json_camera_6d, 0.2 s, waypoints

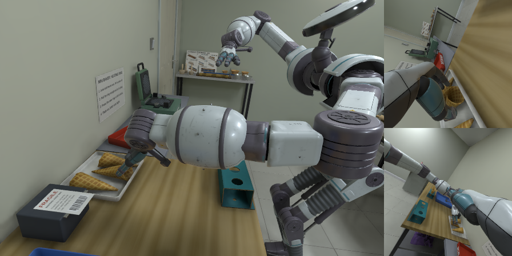R 146 -222 1011, -19 98 0, -25 -5 -97, 35, tips 72 128 92, 38 177 119, 6 190 126. L -222 125 771, -62 67 40, -18 37 -91, 64, tips 21 -15 153, 30 -100 155, 6 -100 154. Base. Camera 494, 7 -92 -39
{"right": {"position": [0.146, -0.222, 1.011], "rotation": [0.948, 0.189, -0.257, -0.253, -0.046, -0.966], "gripper": 0.035, "thumb": [0.072, 0.128, 0.092], "index": [0.038, 0.177, 0.119], "middle": [0.006, 0.190, 0.126]}, "left": {"position": [-0.222, 0.125, 0.771], "rotation": [0.762, 0.639, 0.109, -0.180, 0.370, -0.911], "gripper": 0.064, "thumb": [0.021, -0.015, 0.153], "index": [0.030, -0.100, 0.155], "middle": [0.006, -0.100, 0.154]}, "base": [0.000, 0.000, 0.000]}

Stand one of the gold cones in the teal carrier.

{"right": {"position": [0.146, -0.221, 1.011], "rotation": [0.948, 0.189, -0.257, -0.253, -0.046, -0.966], "gripper": 0.036, "thumb": [0.073, 0.128, 0.092], "index": [0.038, 0.177, 0.119], "middle": [0.006, 0.190, 0.126]}, "left": {"position": [-0.235, 0.137, 0.779], "rotation": [0.760, 0.640, 0.110, -0.179, 0.369, -0.912], "gripper": 0.065, "thumb": [0.021, -0.015, 0.153], "index": [0.030, -0.100, 0.155], "middle": [0.006, -0.101, 0.154]}, "base": [0.000, 0.000, 0.000]}
